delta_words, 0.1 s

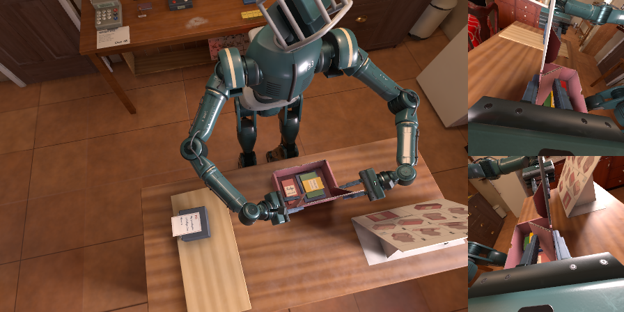R 218 937 206, 89 38 26, 25 8 -97, 29. L 396 936 247, -91 37 -19, -23 -8 97, 28. Base. Camera 1984, -2 92 39, 100 2 0

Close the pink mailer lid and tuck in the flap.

R right 4 down 1 near 4 tipaway 0 close 6 L near 6 tipaway 0 close 20 B500500500
